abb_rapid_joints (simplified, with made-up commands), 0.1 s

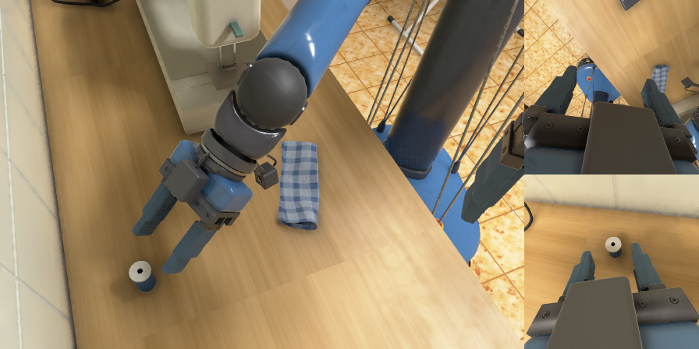R joints 4 20 66 -25 -41 34, 708 -320 73, 69 -33 -65, -43 -90 0, 54. L joints -20 47 68 0 -115 20, 639 10 263, 0 0 -100, 0 -100 0, 94. Torso joints 800. Camera 862 -135 535, -53 -21 -82, -40 92 3
T_ROB_R: MoveAbsJ [3.8,20.3,65.7,-25.3,-41.1,33.7], v10, fine, tool0;
T_ROB_R: g_MoveTo 53.8;
T_ROB_L: MoveAbsJ [-20.2,47.4,67.7,0.0,-115.1,20.2], v10, fine, tool0;
T_ROB_L: g_MoveTo 94.0;
Set_torso [800.1];

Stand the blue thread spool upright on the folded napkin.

T_ROB_R: MoveAbsJ [3.8,19.9,68.8,-24.1,-43.5,32.2], v150, fine, tool0;
T_ROB_L: MoveAbsJ [-20.2,47.6,67.8,0.0,-115.4,20.2], v150, fine, tool0;
Set_torso [785.8];
